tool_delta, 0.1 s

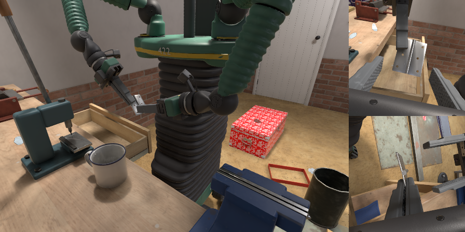R -160 246 639, 61 73 -30, 60 -68 -41, 2. L -82 250 599, -76 28 58, 62 8 78, 80. Base. Camera 1253, -1 44 90, 100 2 0

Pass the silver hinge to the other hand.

R498501500500500500498 L500500500 B500500500
